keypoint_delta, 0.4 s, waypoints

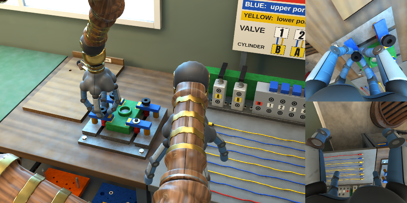R 72 729 658, 0 100 0, -34 0 94, 195, tips 0 -110 179, 109 0 179, 0 109 179, -109 0 179. L -212 845 1057, 0 100 1, 8 -1 100, 31, tips 0 26 179, 26 0 179, -1 -25 180, -25 0 179. Base. Camera 952, -2 61 79, 100 3 0

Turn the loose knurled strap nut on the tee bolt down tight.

R500500500500500499500501499 L499501500519501472483500527t500479488i472500482m501530482r528499482 B500500500
